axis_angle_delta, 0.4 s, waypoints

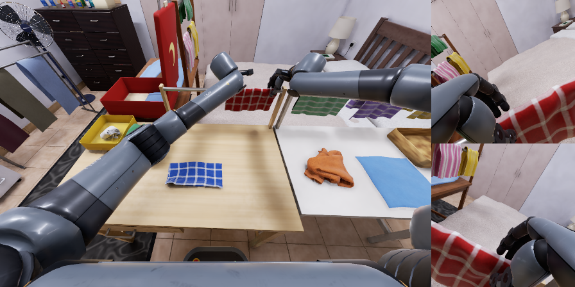R 774 -268 1024, 20 19 -96, 98 -9 19, 30, tips 17 24 124, 26 70 125, 6 71 125, -15 70 121. L 780 -83 1027, 21 -21 -96, -98 0 -21, 29, tips 17 -25 123, 26 -70 124, 6 -71 124, -15 -70 121. Base. Head 0 50. Camera 127 0 1400, 64 0 -77, 0 -100 0

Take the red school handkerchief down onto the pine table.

right position: 0.0 0.0 0.0; gripper: 2.4; thumb: 0.0 0.5 -0.1; index: 0.0 -0.4 -0.1; middle: 0.0 -0.2 0.0; ring: 0.0 -0.3 0.0
left position: 0.0 0.0 0.0; gripper: 2.5; thumb: 0.0 -0.3 0.0; index: 0.0 0.1 0.0; middle: 0.0 0.2 0.0; ring: 0.0 0.4 0.0
base: 0.0 0.0 0.0
